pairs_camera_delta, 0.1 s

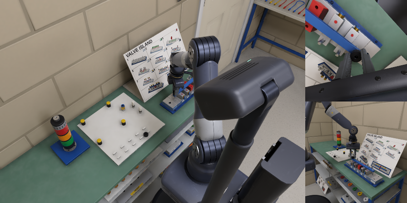R 123 -55 1366, 1 65 76, 22 74 -63, 23. Base. Camera 1904, 0 -65 -76

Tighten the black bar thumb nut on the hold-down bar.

position x=+0 y=+1 z=+0 rotation rx=+0.4 ry=+18.2 rz=+21.3 grip=-23 | base forward=+0 left=+0 turn_left=+0.0
